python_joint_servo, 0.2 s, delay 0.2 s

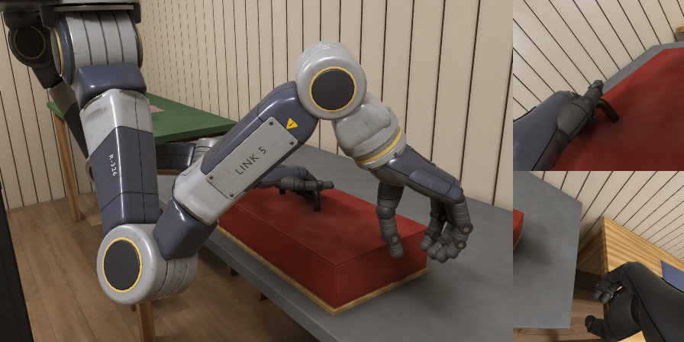R joints 93 40 -35 102 43 -97 -15, 333 -559 203, 0 1 -100, 92 -39 0, 26, tips 15 26 124, 21 67 125, 4 68 126, -12 68 121, -28 70 109. L joints -38 25 -30 77 -44 -63 69, 475 -177 85, 44 -13 -89, -88 12 -45, 0, tips 59 -99 79, 22 -53 77, 5 -53 80, -12 -50 75, -30 -52 78. Torso joints 616. Base. Camera -95 -894 474, 50 80 -32, 84 -54 -4
right.servo_j([1.623, 0.704, -0.619, 1.775, 0.745, -1.686, -0.255])
right.gripper.move(0.026)
right.move_thumb(0.015, 0.026, 0.124)
right.move_index(0.021, 0.067, 0.125)
right.move_middle(0.004, 0.068, 0.126)
right.move_ring(-0.012, 0.068, 0.121)
right.move_little(-0.028, 0.070, 0.109)
left.servo_j([-0.655, 0.428, -0.519, 1.336, -0.767, -1.108, 1.212])
left.gripper.move(0.000)
left.move_thumb(0.059, -0.099, 0.079)
left.move_index(0.022, -0.053, 0.077)
left.move_middle(0.005, -0.053, 0.080)
left.move_ring(-0.012, -0.050, 0.075)
left.move_little(-0.030, -0.052, 0.078)
torso.move(0.616)
base.move(0.000, 0.000, 0.000)

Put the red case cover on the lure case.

right.servo_j([1.622, 0.704, -0.619, 1.774, 0.744, -1.685, -0.255])
right.move_middle(0.004, 0.068, 0.125)
right.move_ring(-0.012, 0.068, 0.122)
right.move_little(-0.027, 0.070, 0.109)
left.servo_j([-0.652, 0.421, -0.519, 1.327, -0.771, -1.093, 1.227])
left.move_thumb(0.064, -0.096, 0.080)
left.move_index(0.022, -0.060, 0.089)
left.move_middle(0.005, -0.062, 0.096)
left.move_ring(-0.012, -0.057, 0.091)
